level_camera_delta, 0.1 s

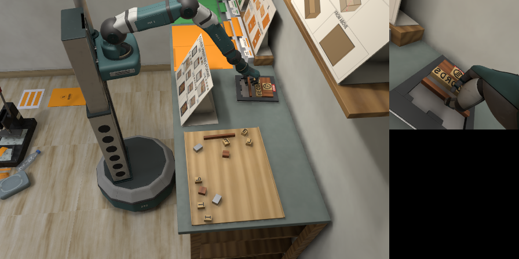R 315 1124 1255, 0 100 9, 100 0 -2, 8, tips 16 30 125, 15 64 126, 6 43 74. Base. Camera 1172, 0 77 63, 100 0 0

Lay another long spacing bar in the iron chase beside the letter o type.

R500495500501501500499t500500500i500499500m500500500 B500500500
